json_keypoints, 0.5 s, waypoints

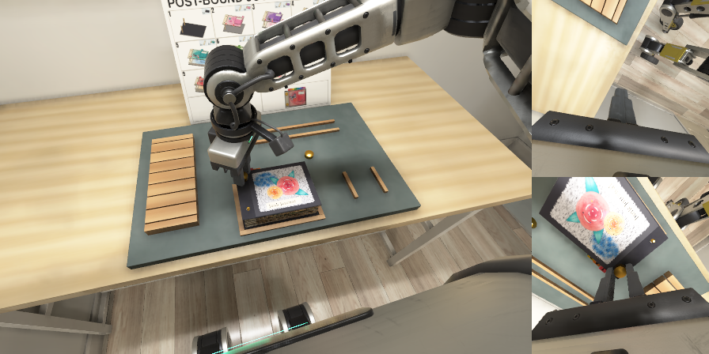R 396 -48 864, 0 0 -100, -82 57 0, 21. L 280 270 1000, 0 0 -100, -98 -21 0, 0. Base. Head -15 54. Camera 110 -19 1247, 56 -15 -81, -26 -96 0
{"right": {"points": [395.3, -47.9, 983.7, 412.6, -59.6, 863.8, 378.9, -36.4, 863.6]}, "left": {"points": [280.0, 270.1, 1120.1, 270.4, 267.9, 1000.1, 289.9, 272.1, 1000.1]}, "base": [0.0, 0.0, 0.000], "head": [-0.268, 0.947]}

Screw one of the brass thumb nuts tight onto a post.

{"right": {"points": [395.5, -47.9, 980.7, 399.0, -57.4, 860.7, 392.5, -38.5, 860.7]}, "left": {"points": [279.7, 269.9, 1120.2, 270.1, 267.7, 1000.2, 289.7, 271.9, 1000.3]}, "head": [-0.265, 0.947]}
